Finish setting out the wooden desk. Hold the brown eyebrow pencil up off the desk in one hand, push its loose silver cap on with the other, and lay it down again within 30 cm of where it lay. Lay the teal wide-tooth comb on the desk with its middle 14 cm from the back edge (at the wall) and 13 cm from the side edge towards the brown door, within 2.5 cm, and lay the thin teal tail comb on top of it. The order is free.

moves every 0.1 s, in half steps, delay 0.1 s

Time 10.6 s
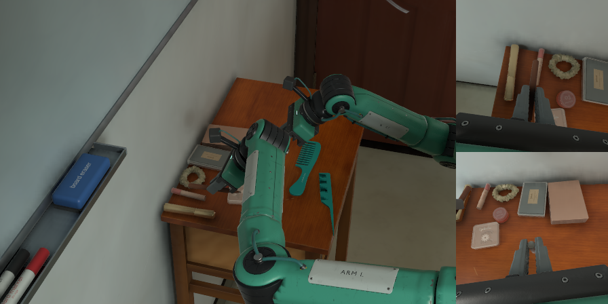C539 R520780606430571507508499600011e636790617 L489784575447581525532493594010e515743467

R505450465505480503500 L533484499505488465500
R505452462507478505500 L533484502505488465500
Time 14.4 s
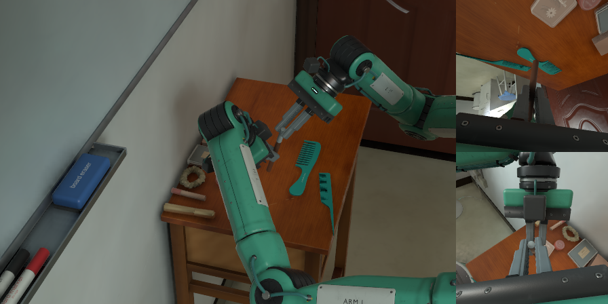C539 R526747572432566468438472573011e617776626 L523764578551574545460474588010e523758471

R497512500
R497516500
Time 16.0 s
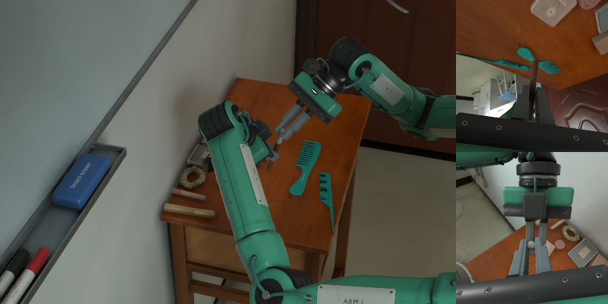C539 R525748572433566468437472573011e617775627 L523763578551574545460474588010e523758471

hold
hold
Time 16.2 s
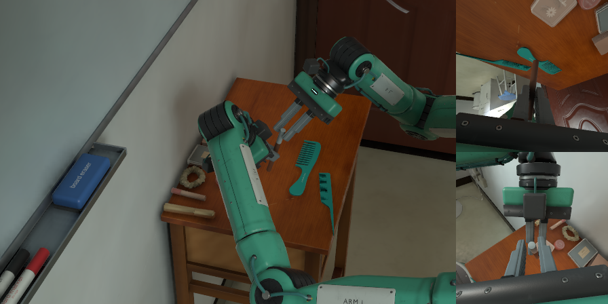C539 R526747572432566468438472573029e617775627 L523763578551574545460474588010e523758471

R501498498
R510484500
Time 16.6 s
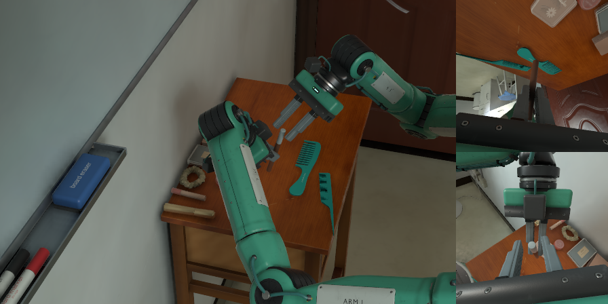C539 R527745572432566468438471573030e617775627 L523764578551574545460474588010e523758471

R545506540495480489500e554498517 L500508493495502514500
R541552553493472485500e579514510 L500516490493504524500
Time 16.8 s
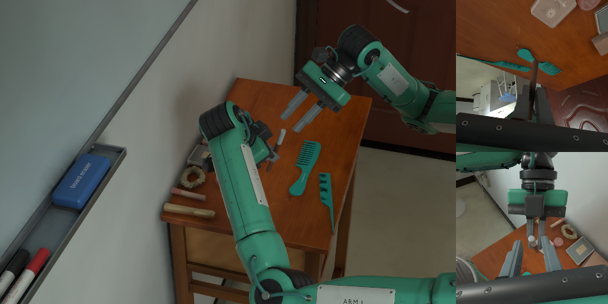C539 R531743575435567465434473570030e618772629 L523764578549575544461474588010e522758471

R532580559493468483500e579520502 L498520486491506530500
R526592557493466483500e565520495 L496522482488506534500
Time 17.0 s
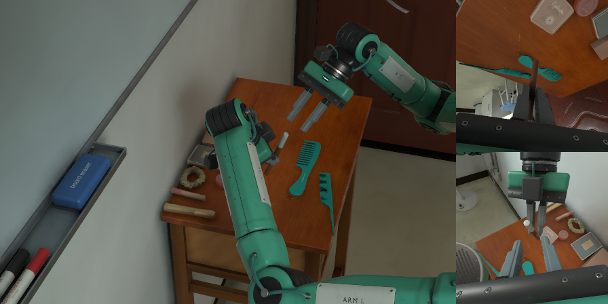C539 R535749581443569456426479564030e626774630 L523766577542581541465473590010e522757471

R524596556494466481500e549514493 L493524483487506535500
R524596556496466482500e535510495 L494522484489506536500
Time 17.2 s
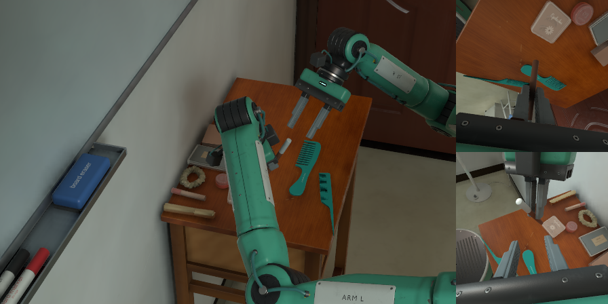C539 R537759587453571448417485554040e634776630 L522769575532587537470473591010e520756469

R524594556494468484500e521506498 L496522485489506536500
R523582551494472484500e510502500 L496522485487506535500
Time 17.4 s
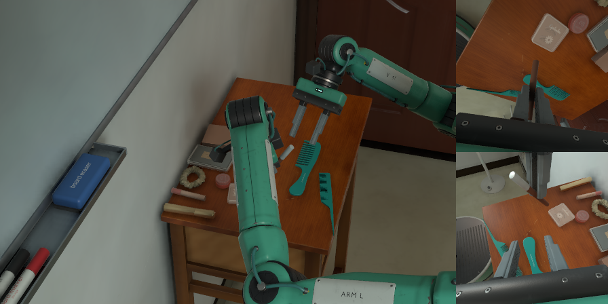C539 R540769594464572441411491544040e638777629 L521771574521592533476473593010e519754469

R520564541496476488500 L494520484487506535500
R511538525499484492500 L494518484487506535500
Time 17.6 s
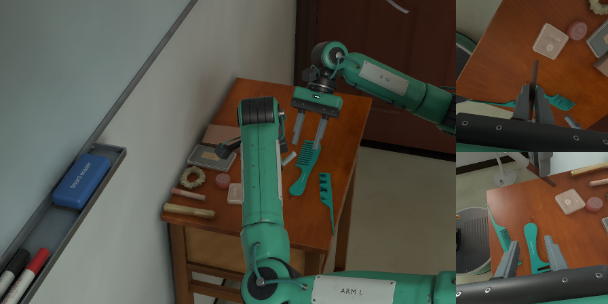C539 R542778599474572436406497535040e640777629 L521774573510596528481474595010e519752469

R506516509 L494518484489506536500
L494518484489506536500
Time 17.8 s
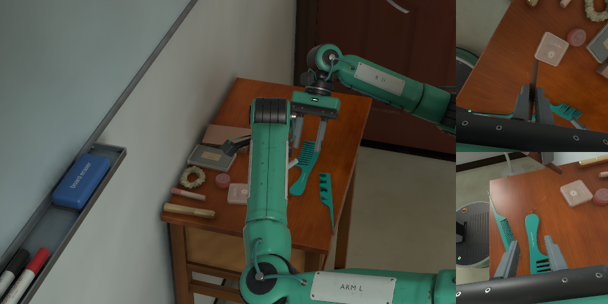C539 R543782601479572434405500530040e640777629 L520776571498597523487476596010e518750468

R502498497 L494518484487506535500
L494518484488506534500
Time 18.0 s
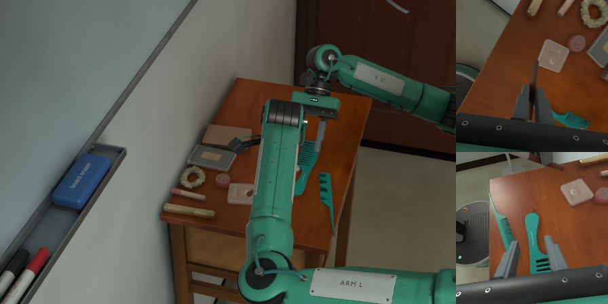C539 R543782601479573434405500530040e639777629 L519778570488597521491478597010e517748468

L495516487488506534500
L495516487489506536500
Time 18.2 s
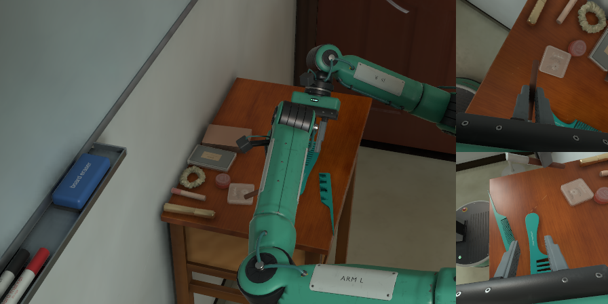C539 R543782601479573435405500531040e640777629 L518781568474595516496482598010e517747469

L495514487489506536500
L496514485487506535500
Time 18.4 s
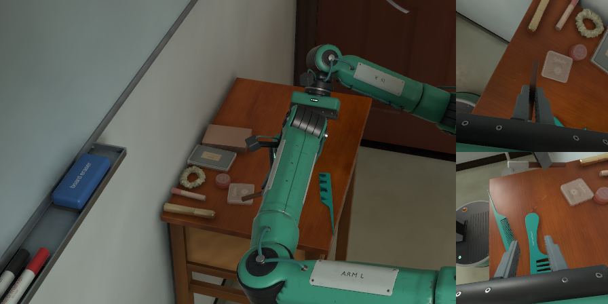C539 R543782601479573435405500531040e640777629 L518782567462592513501486599010e517745470

L496516485487506535500e498468516
L496516488490506535500e498452520
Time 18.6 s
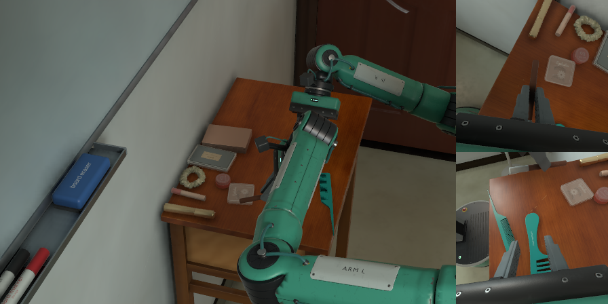C539 R543782601479573435405500531040e640777629 L517784566451587510504491600010e517743471

L496516488488506534500e499448522
L498524489491504526500e503466520
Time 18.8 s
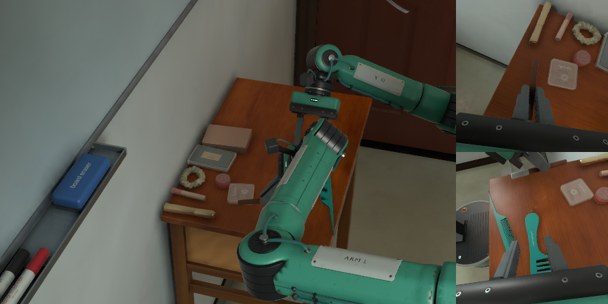C539 R543782601479573435405500531040e639777629 L516786565440580508507496600010e516738472

L499534492496502517500e507494517
L501538496497502508500
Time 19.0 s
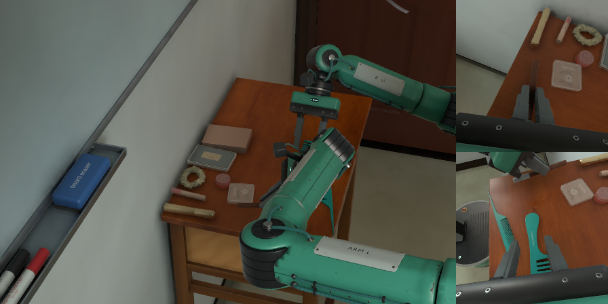C539 R543782601479573435405500531040e640777629 L516789564434574507509499600010e516734475

L501538496
L501526496
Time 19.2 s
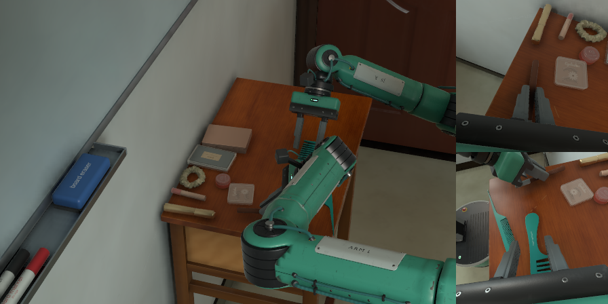C539 R543782601479573435405500531040e639777629 L516794563432573506510501600010e517735476

hold
L501500498502500501516
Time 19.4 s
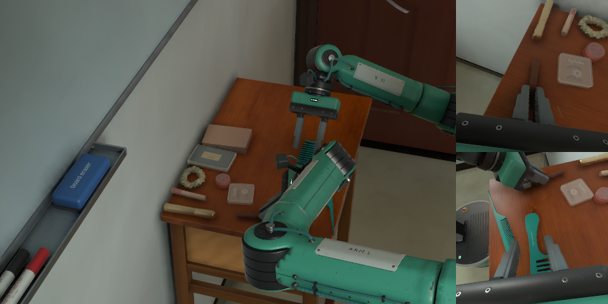C539 R543782601479573435405500531040e639777629 L516796563432573506510501600010e517737476

L501498498
L501498498500500500500
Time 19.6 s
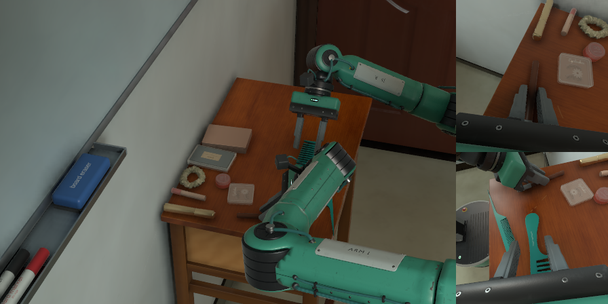C539 R543782601479573435405500531040e639777629 L516796563432573506510500600016e517737476

hold
hold
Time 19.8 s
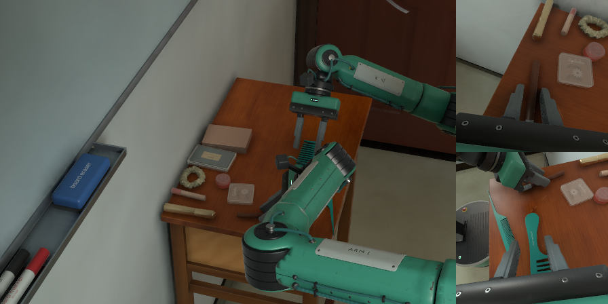C539 R543782601479573435405500531040e639777629 L516796563432573506510500600026e517737476

hold
hold
L502498497
hold
L502498497
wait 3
